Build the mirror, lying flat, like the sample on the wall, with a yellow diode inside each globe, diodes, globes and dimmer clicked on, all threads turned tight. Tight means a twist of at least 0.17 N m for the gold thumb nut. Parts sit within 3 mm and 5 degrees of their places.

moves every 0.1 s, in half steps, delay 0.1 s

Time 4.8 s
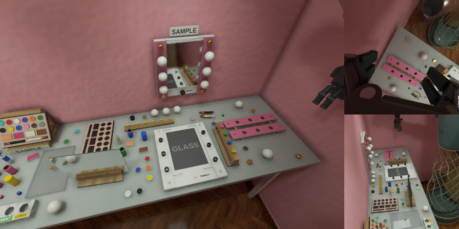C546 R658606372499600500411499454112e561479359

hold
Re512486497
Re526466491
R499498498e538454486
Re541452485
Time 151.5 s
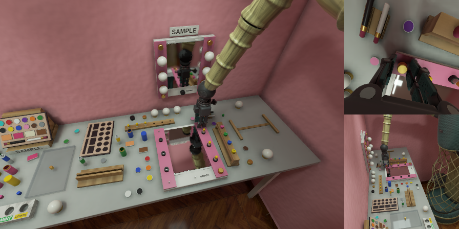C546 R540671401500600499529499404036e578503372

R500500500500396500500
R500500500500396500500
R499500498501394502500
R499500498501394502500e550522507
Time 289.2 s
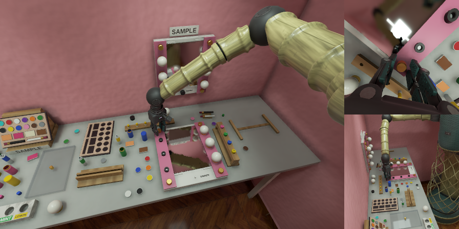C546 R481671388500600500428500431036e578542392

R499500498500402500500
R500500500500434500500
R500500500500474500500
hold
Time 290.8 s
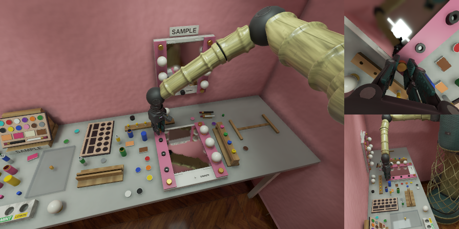C546 R481671388499600500418499442022e579542392

R499498496499600498500
R499498496500600500500
R497498497500600500500
R497498497500600500500e502508499
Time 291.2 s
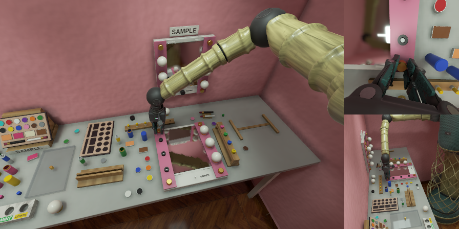C546 R481671388499600500401499514022e580544392

R497498497500600500500
R497498497500602500500
R497498497500602500500e502508499
R495498497498600501500
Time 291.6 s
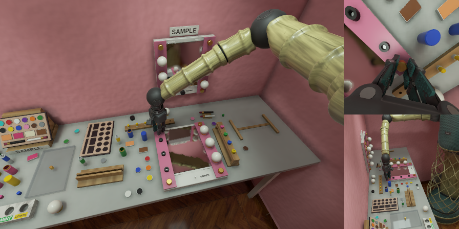C546 R481671388500600501437499578022e580545392

R495498497498600501500e504514499
R496498499500602500500
R496498499501604502500
R496498499501606502500
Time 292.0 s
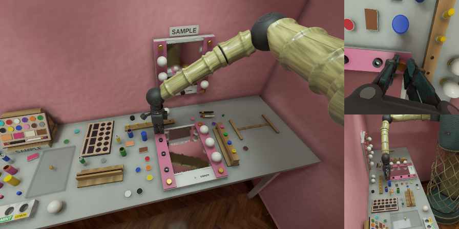C546 R481671388501600500508500600022e581547391

R494498500501606502500e504512499
R494498500500606500500
R494498502500606500500
R496498501502604501500e504508499
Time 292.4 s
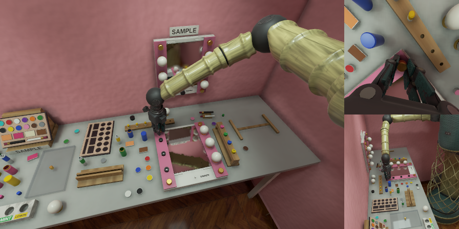C546 R481671388501600500577500564022e582548391

R496498501502604501500
R496498501500606500500
R496498501500606500500e504510499
R496498501502606499500
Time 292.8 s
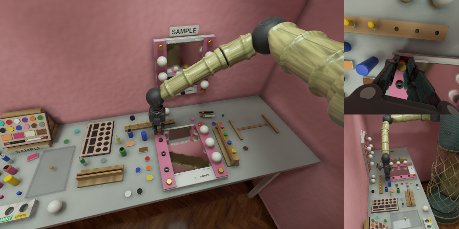C546 R481671388500600500600499491022e583550391

R498498501502606499500
R498498501500606500500e506510498
R498498501500602500500
R498498501500572500500
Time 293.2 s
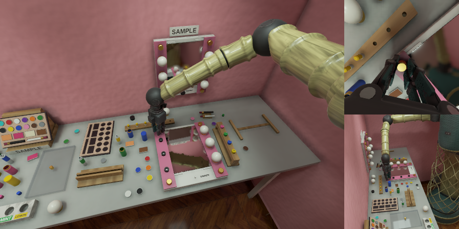C546 R481671388500600500564500423022e584552391

R498498501500532500500
hold
hold
R500498500500500500514
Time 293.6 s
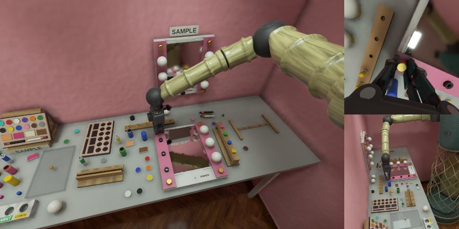C546 R481671388500600500535500406022e585552391

hold
hold
hold
R499498498500498500500
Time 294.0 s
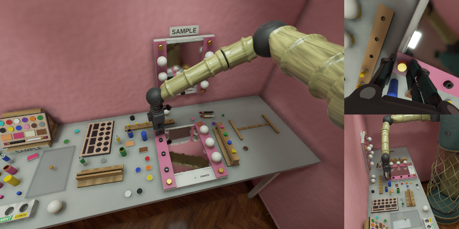C546 R481671388500600500535500406037e585552391

R499498498500468500500
R499500498500426500500e498498501
R500500500500402500500
R500500500500396500500
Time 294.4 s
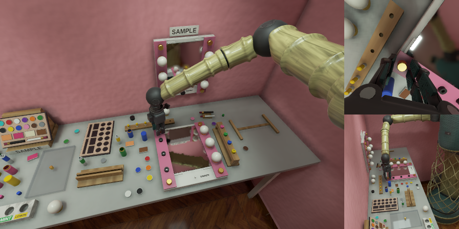C546 R481670388500600500558500419037e585552391

R499498498500394500500
R499498498500394500500e498494501
R499500498500396500500
R500500500500396500500
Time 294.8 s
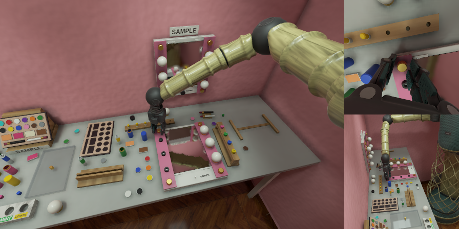C546 R481670388500600500599500484037e583550391

R500498500501394502500
R499498498501394502500e498496501
R499498498500396500500
R499500498500396500500
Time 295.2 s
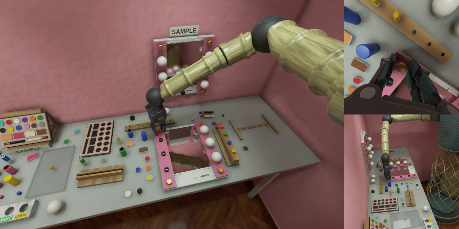C546 R481671388500600500581500559037e583548391

R498498499500394500500
R499500498500394500500e498496501
R500498500500396500500
R502500499500398500500
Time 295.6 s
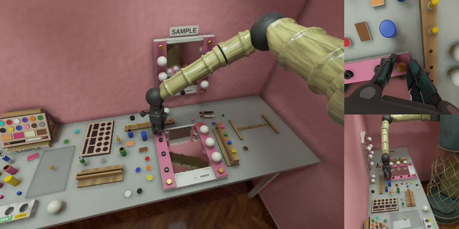C546 R480671388500600500515500599037e581547391

R500498500501398502500
R499500498500400500500e500498500
R499498498500400500500
R499498498500400500500
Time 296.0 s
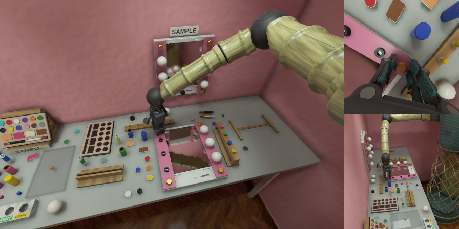C546 R481671388500600500443500582037e581546392

R500498500500400500500
R500500500500400500500
R499500498500400500500e500500500
R499498498500400500500
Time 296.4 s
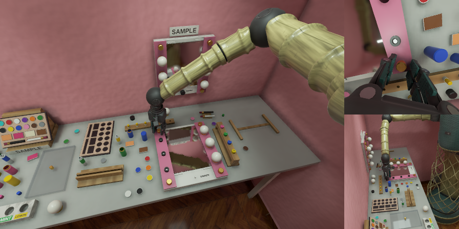C546 R481671388500600500402500521037e579544392

R499498498500400500500
R498498499500400500500
R499500498500400500500
R500498500500400500500e500498500
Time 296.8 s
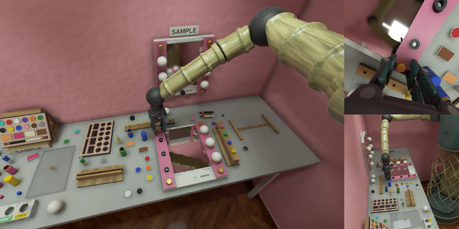C546 R481671388500600500414500449037e578543392

R500500500500400500500
R500500500500400500500
R498498499501426502500
R499498498500466500500
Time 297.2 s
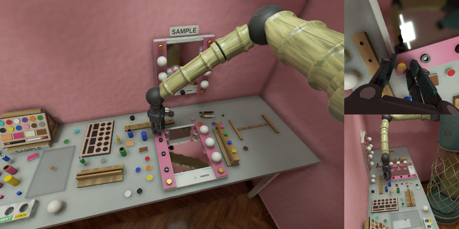C546 R481671388500600500473500404037e577541392

hold
R500500500500500500464
R500500500
hold
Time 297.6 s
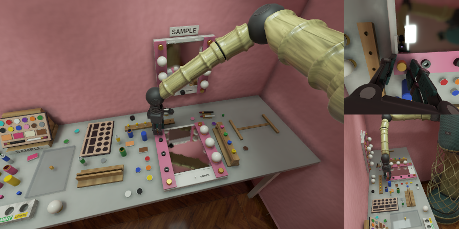C546 R481671388500600499488499401035e577541392

hold
hold
R499498498500526500500
R499498498500568500500
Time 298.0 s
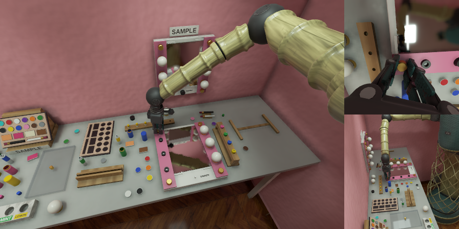C546 R481671388500600499487499401022e577541392

R499498498500594500500e508506500
R499498498500598500500
R499498498500600500500
R499498498499600498500e502510499
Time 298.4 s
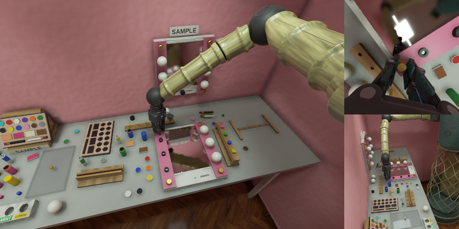C546 R481671388499600500433499426022e578542392

R499498496499600498500
R499498496500600500500
R497498497500600500500
R497498497500600500500e508508500
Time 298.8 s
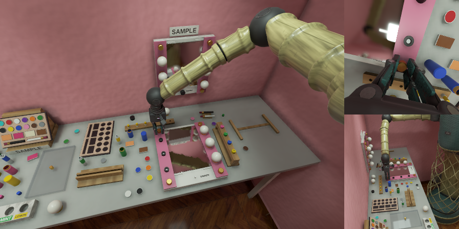C546 R481671388500600500400500492022e579543392

R497498497500600500500
R497498497500600500500
R497498497500600500500e504510499
R495498497500600500500
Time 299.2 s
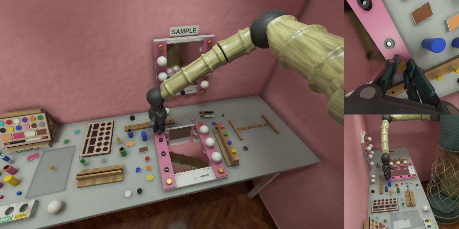C546 R481671388500600500421500562022e580545392

R495498497500600500500
R496498499500600500500
R496498499501604502500e506510498
R496498499501606502500
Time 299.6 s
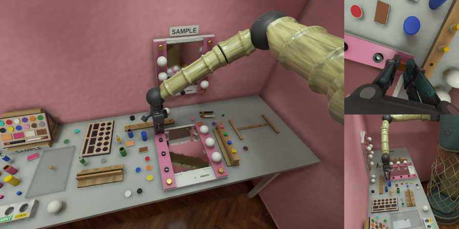C546 R481671388501600500485500599022e581546391

R496498499501604502500
R496498499500604500500e502510499
R496498499500606500500
R496498499500606500500
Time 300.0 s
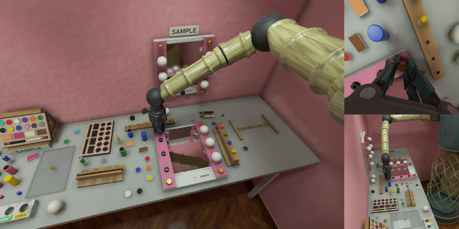C546 R481671388501600500559500581022e582548391

R496498501502604499500e504510499
R496496501502604499500
R496496501502606499500
R498496499500606500500
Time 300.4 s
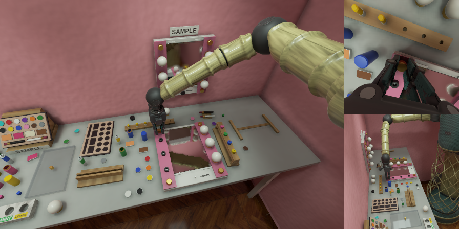C546 R481671388501600500599499515021e583550391

R498496499500606500500e506512498
R498496499502606499500
R498496499502604499500
R498496499500604500500
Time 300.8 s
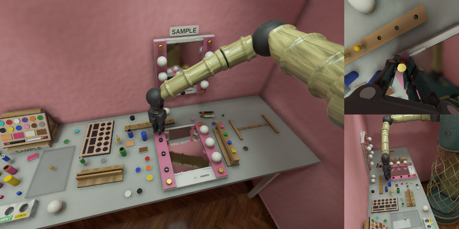C546 R481671388500600500580499440021e584552391

R498496499500582500500
R498496499500540500500
hold
hold
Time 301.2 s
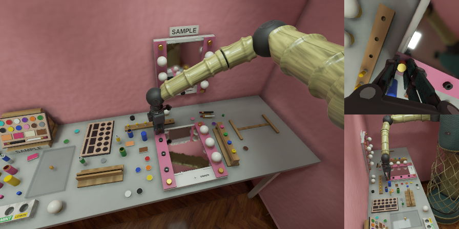C546 R481671388500600500535500406021e585552391

R498496499500500500515
hold
hold
hold
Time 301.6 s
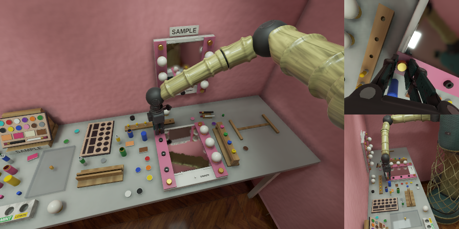C546 R481670388500600500535500406036e584552391

R502500499500492500500
R502500499500456500500e502504499
R500500500500416500500
R499500498500398500500
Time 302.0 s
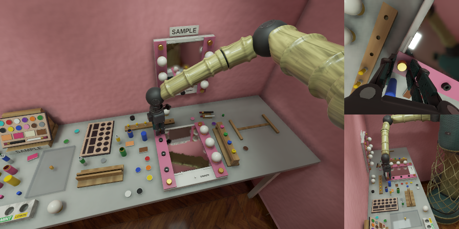C546 R481670388500600500547499412036e585552391

R498498499501396502500
R499498498501396502500e498494501
R500498500500394500500
R502500499500394500500
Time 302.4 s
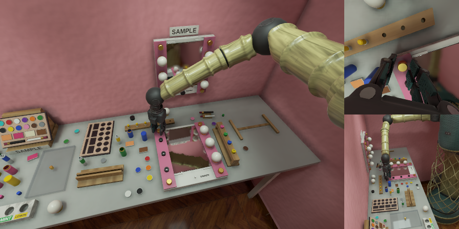C546 R481670388500600500595500470036e584550391

R499500498500396500500e496494501
R499498498500396500500
R499498498500396500500
R498498499501394502500
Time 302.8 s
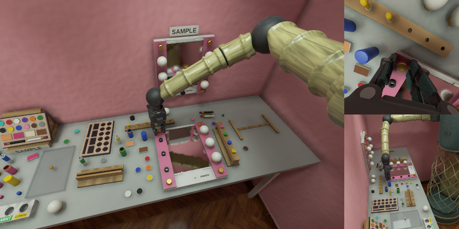C546 R481671388500600500589500546036e583549391

R499500498500394500500e498494501
R500498500500396500500
R500498500500396500500
R499498498500396500500e498494501
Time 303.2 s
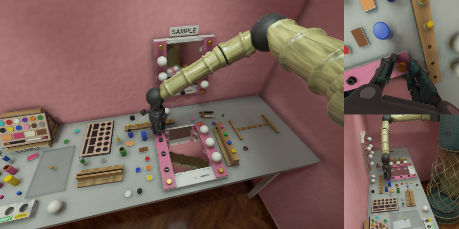C546 R481671388500600500530500596036e582547391

R499500498500398500500
R500500500500398500500
R500498500500400500500
R499498498500400500500e500498500
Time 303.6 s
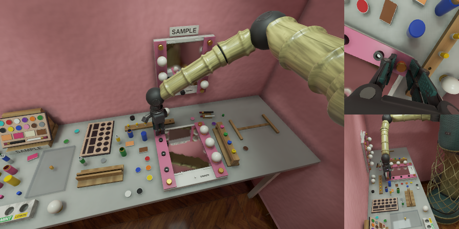C546 R481671388500600500454500589036e580545392

R499498498500400500500
R500500500500400500500
R500500500501400502500
R499500498500400500500
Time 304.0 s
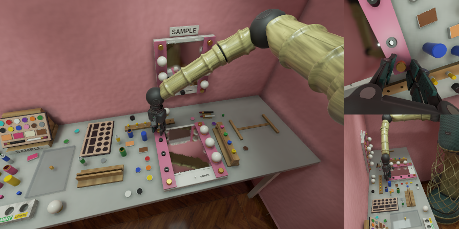C546 R481671388500600500406500534036e580544392

R499498498500400500500e498494501
R498498499500400500500
R499498498500400500500
R499498498500400500500e496496499
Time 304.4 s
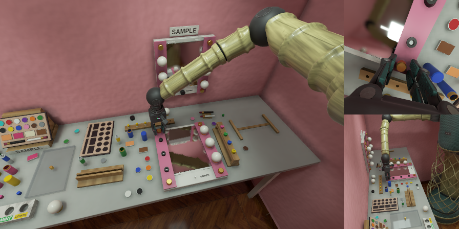C546 R481671388500600500408500461036e579543392

R499500498500400500500
R500500500500398500500
R500500500500404500500e498496501
R500498500500438500500
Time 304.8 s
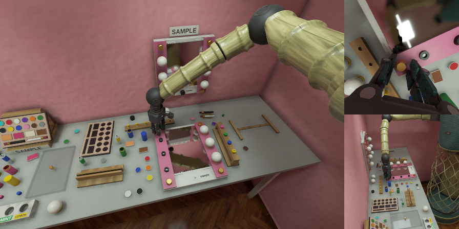C546 R481671388500600500460500408036e577541392

R499498498500476500500
hold
R499500498500500500464
hold
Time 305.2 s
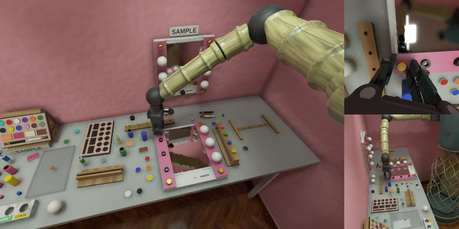C546 R481671388500600499487499401036e577541392

hold
hold
R499498498500506500500
R498498499500538500500
